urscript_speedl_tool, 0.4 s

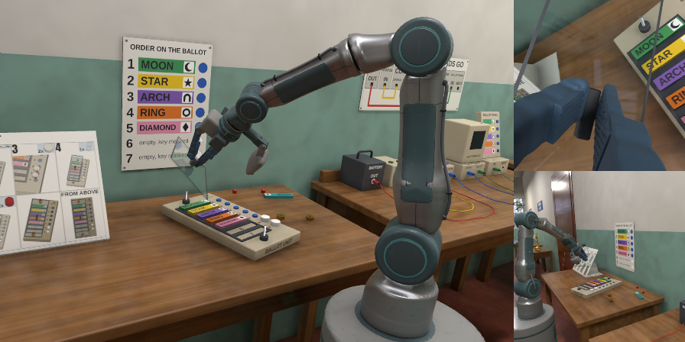R -124 319 1140, -53 73 43, 81 58 3, 11. Base. Camera 551, 3 28 96, 100 -10 0

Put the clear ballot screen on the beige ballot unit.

speedl(in_tool([0.090, 0.120, 0.050, -0.25, 0.10, -1.44]), a=5)
rq_move(255)
set_base([0.000, 0.000, 0.000])
